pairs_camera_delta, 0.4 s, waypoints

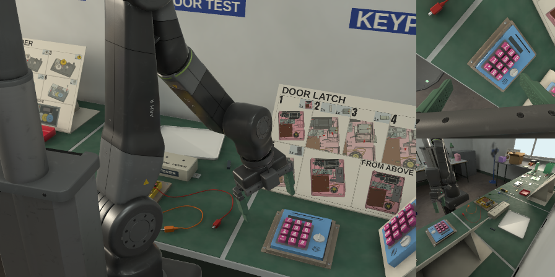R 136 144 1082, 25 77 58, 84 -47 26, 110. Base. Camera 1562, 1 -88 -48

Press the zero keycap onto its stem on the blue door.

done
